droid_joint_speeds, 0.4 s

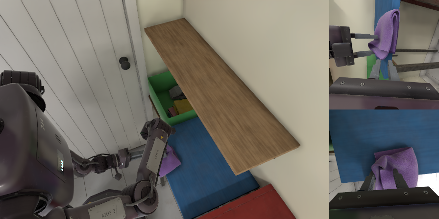R joints 49 -6 -75 56 -69 -53 136, 464 95 842, 20 -4 -98, -2 -100 4, 46. L joints -27 18 -44 90 48 11 -72, 365 125 830, 96 0 -27, -27 0 -96, 18. Torso joints 847. Base. Camera 335 -364 1800, 20 58 -79, 93 -38 -5

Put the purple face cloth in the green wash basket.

[0.01, -0.05, 0.01, -0.05, 0.00, -0.01, 0.00, 0.58, 0.00, 0.00, 0.00, 0.00, 0.00, 0.00, 0.00, 0.84, 0.000, 0.000, 0.000, 0.000]
